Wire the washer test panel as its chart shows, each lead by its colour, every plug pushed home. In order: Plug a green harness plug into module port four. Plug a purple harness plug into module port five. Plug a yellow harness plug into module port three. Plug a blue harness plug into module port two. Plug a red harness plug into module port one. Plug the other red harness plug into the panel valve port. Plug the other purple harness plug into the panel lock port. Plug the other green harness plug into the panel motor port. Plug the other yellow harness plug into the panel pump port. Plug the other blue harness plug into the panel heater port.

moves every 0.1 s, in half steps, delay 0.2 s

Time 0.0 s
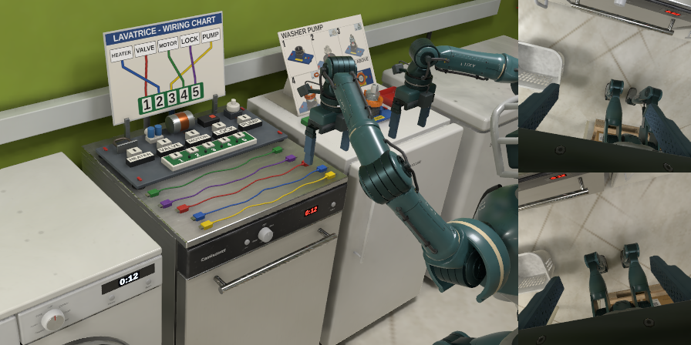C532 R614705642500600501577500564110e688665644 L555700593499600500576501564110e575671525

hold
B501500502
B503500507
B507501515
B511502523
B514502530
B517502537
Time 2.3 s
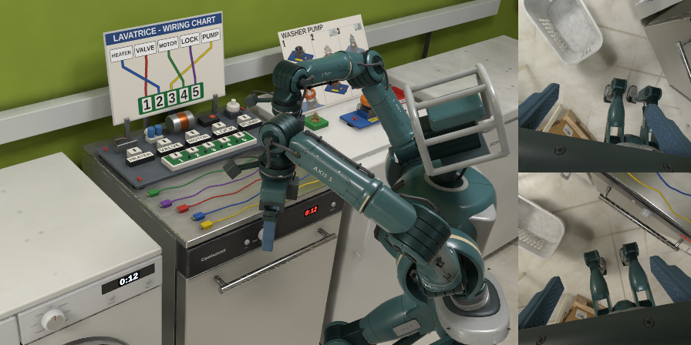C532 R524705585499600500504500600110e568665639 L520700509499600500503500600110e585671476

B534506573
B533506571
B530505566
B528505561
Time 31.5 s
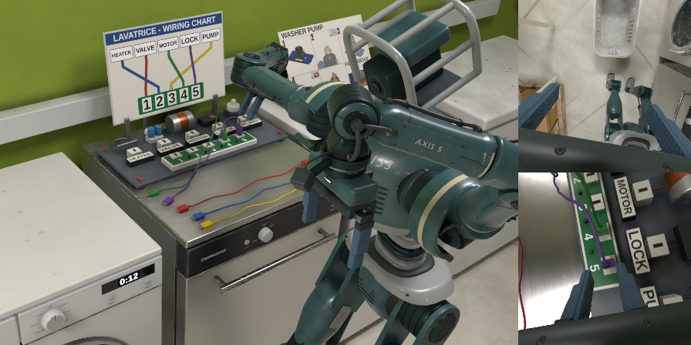C532 R509743724461586468437500578030e507683672 L539655450500600499450501587110e610625457

R493442429477536492500e459452455
R490456418468552488500e463438454
R490468409463558485500e466438449
R489478406460558484500e473432447
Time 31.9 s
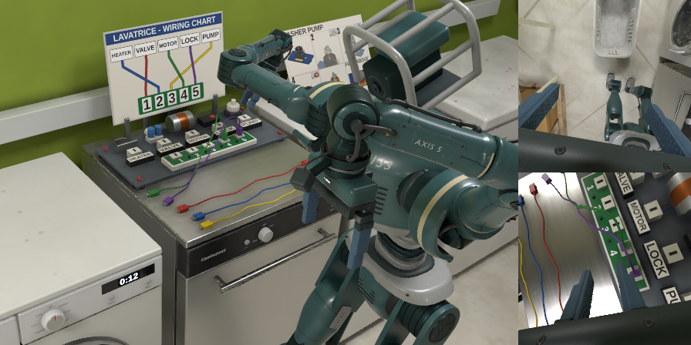C532 R508728708458584466457514589030e496674661 L539655450500600499450501587110e610625457

R489488406460556484500e482428449
R488496404460554482500e493422452
R488504404457554480500e502420454
R488510404457554480500e512424461
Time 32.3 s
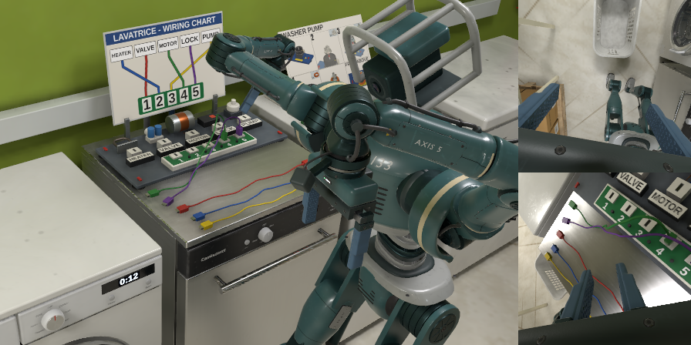C532 R505725691453580463495540592030e492663652 L539655450500600499450501587110e610626457

R487514406457552480500e518432468
R487518406455550481500e511454470
R489524408455548479500
R489528412456546477500
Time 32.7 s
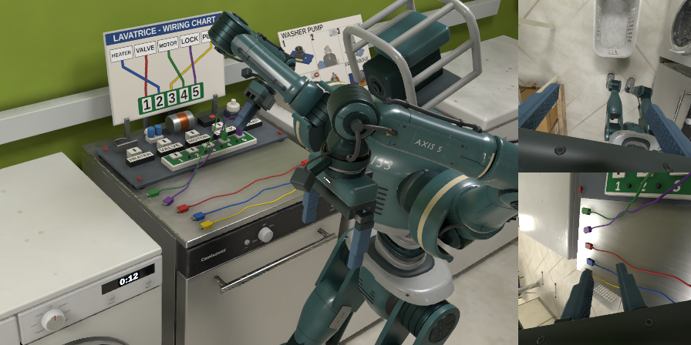C532 R502727670447574458536564568030e494647643 L539655450500600499450501587110e610625457

R489534414456546477500
R489538414454546477500
R490542418453546478500
R491546420453544478500
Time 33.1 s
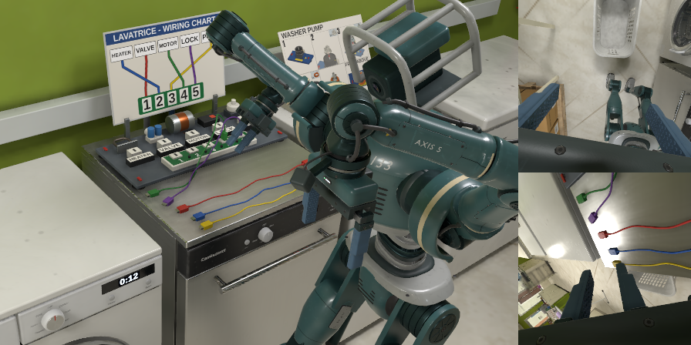C532 R500734650443568454565571525030e493644637 L539655450500600499450501587110e610626457

R489550422452544476500
R491556428453542473500
R490560434451540474500
R489558443450540474500
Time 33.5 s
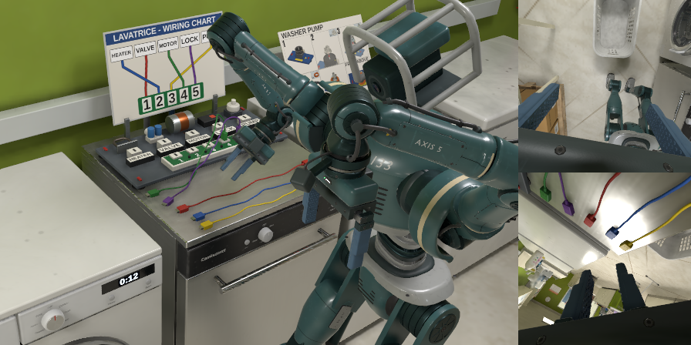C532 R497745632438561450577558475030e494647642 L539655450500600499450500587110e610626457

R490552457451538474500
R489546468451536472500
R488536478449536472500
R491524488461528479500
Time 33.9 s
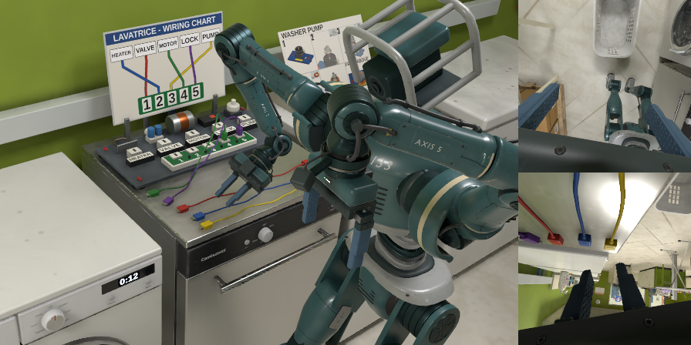C532 R495757621434554447572525436030e498659657 L539655450500600499450500587110e610626457

R497510495483512490500
hold
hold
hold
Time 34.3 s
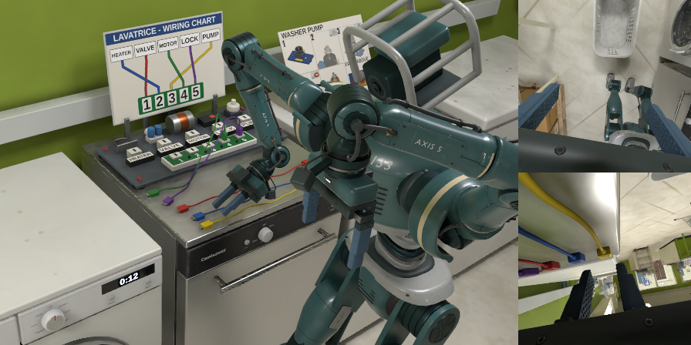C532 R493762618432550446562500422030e502667665 L539655450500600499450500587110e610626457

R489510489500498500500e512506513
R477520477e524516527
R475524478500498500500e529524530
R479524483e526524526
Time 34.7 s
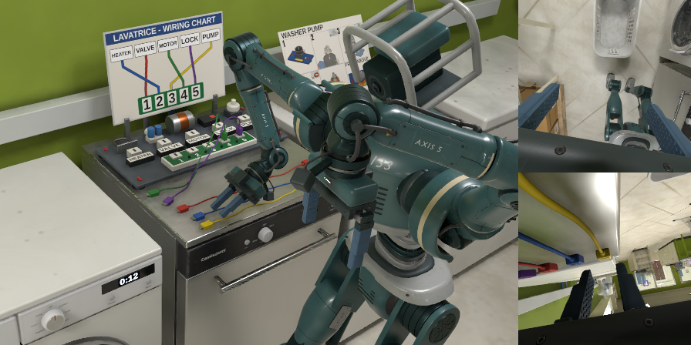C532 R491763616433550445563500422030e503667666 L539655450500600499450500587110e610626457

R484520486
R489514489
R492508494
R495504497
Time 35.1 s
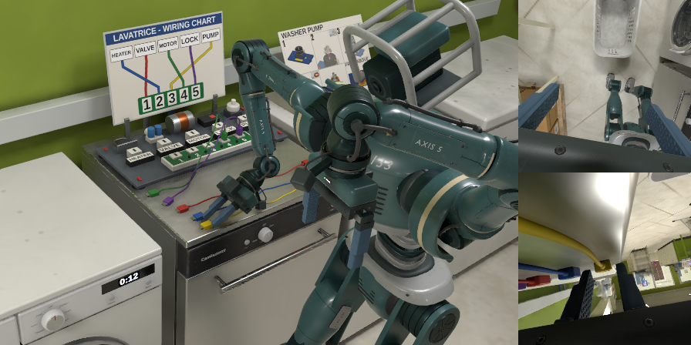C532 R487768613433550445564500423030e508672672 L539655450500600499450500587110e610626457

hold
hold
R500500500500500500470
hold
hold
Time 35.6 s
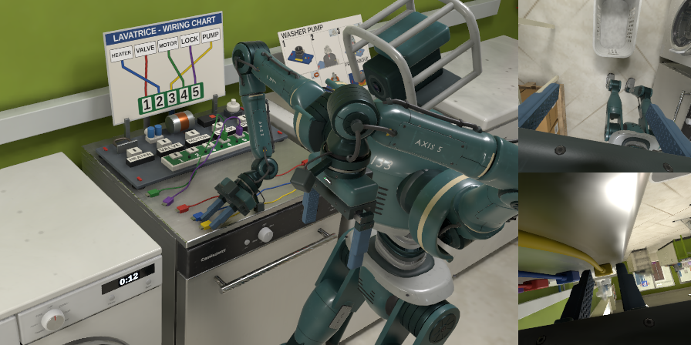C532 R486769612433550445564500423030e509674672 L539655450500600499450500587110e610625457

hold
hold
hold
R500496500501500498500
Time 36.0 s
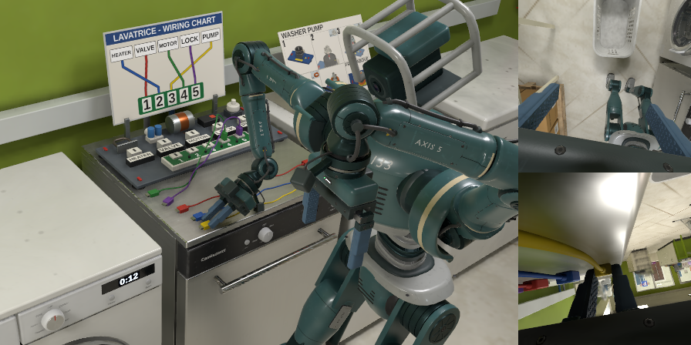C532 R486769612433550445564500423019e509674672 L539655450500600499450501587110e610625457

R501478502509500489500
R500458508517500479500
R498444523520500474500
R497436542522500473500
